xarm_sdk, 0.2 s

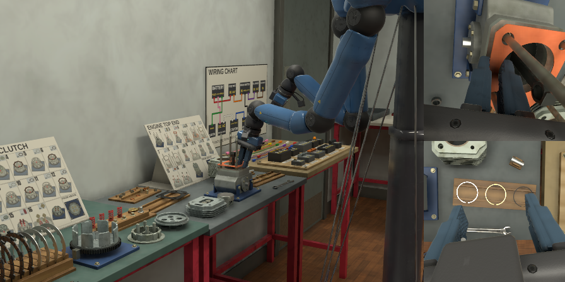R 363 -389 1065, 44 -27 -86, -26 -95 17, 70. L 466 -169 910, 25 -11 -96, 88 -39 27, 14. Base. Camera 350 1913 1349, 11 -98 -17, -99 -11 0
right.set_servo_cartesian([362.8, -389.5, 1064.8, 168.8, -29.3, -9.7])
right.set_gripper_position(633)
left.set_servo_cartesian([466.5, -168.6, 910.1, 164.3, 0.1, 65.9])
left.set_gripper_position(123)
base.move(0.0, 0.0, 0.0)

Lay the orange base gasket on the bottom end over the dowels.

right.set_servo_cartesian([362.8, -389.3, 1064.9, 168.8, -29.3, -9.7])
left.set_servo_cartesian([465.5, -167.8, 906.5, 164.3, 0.1, 65.9])
left.set_gripper_position(0)
